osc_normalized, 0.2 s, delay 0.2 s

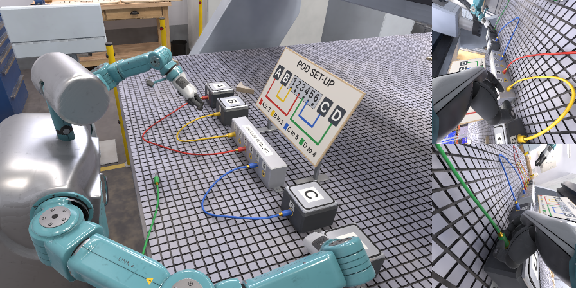R 658 -381 27, 42 1 -91, -1 100 0, 3, tips 21 34 106, 19 58 108, 7 45 63. L 535 293 129, 45 17 -88, -34 94 0, 14, tips 17 -27 106, 17 -68 108, 7 -43 74. Base. Camera 264 -733 677, 27 79 -56, 95 -31 1

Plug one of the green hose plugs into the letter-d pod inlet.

[-0.037, 0.001, 0.000, 0.000, 0.000, 0.000, 1.00, 0.000, 0.000, 0.000, 0.000, 0.000, 0.000, 0.000, 0.000, 0.000, 0.000, 0.000, 0.000, 0.000, 0.000, 0.000, 0.71, 0.000, 0.000, 0.000, 0.000, 0.000, 0.000, 0.000, 0.000, 0.000, 0.000, 0.000, 0.000]
